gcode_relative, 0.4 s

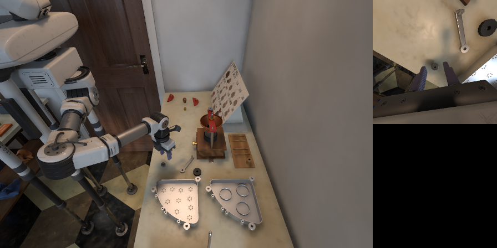R 574 -100 72, 0 0 -100, 76 -66 0, 41. Base. Camera 720 -667 786, -4 74 -67, 100 1 -5

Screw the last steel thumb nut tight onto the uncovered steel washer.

G91 G1 X-16.1 Y-10.8 Z-19.9 A0.1 B-0.1 C8.7 S41.3
